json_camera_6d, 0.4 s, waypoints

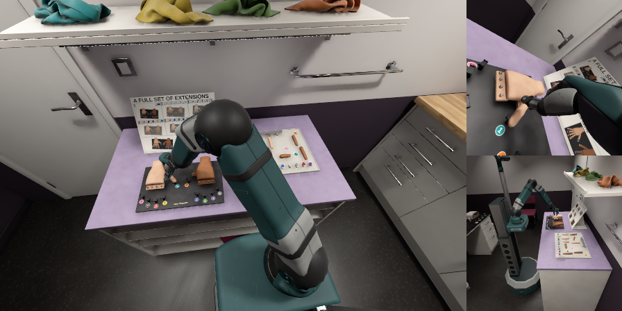R -286 60 826, -4 51 86, -78 -55 29, 0, tips 56 41 118, 21 47 122, 6 40 64. Base. Head -9 52. Camera 781, 0 -62 -78
{"arm": {"position": [-0.286, 0.060, 0.826], "rotation": [-0.620, 0.660, -0.423, -0.783, -0.551, 0.288], "gripper": 0.000, "thumb": [0.056, 0.041, 0.118], "index": [0.021, 0.047, 0.122], "middle": [0.006, 0.040, 0.064]}, "base": [0.000, 0.000, 0.000], "head": [-0.151, 0.902]}

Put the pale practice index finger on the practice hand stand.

{"arm": {"position": [-0.208, 0.030, 0.840], "rotation": [-0.182, 0.944, -0.277, -0.948, -0.093, 0.305], "gripper": 0.000, "thumb": [0.056, 0.042, 0.118], "index": [0.021, 0.047, 0.122], "middle": [0.006, 0.040, 0.064]}, "base": [0.001, 0.000, 0.000], "head": [-0.148, 0.901]}
